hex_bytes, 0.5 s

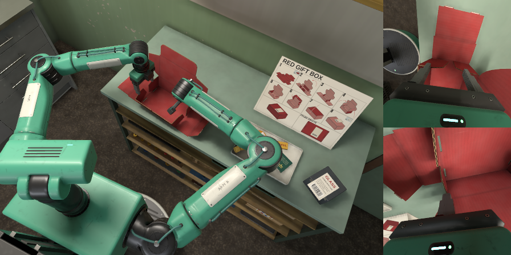R 53 974 650, 20 90 40, -83 -7 56, 0. L -165 972 723, 0 100 0, 59 0 81, 83. Base. Camera 1060, 5 88 46, 100 -5 0

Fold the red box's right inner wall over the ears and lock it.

8027FF7FB800800800FFF7AE8B588C80A7FB8003EF800800800
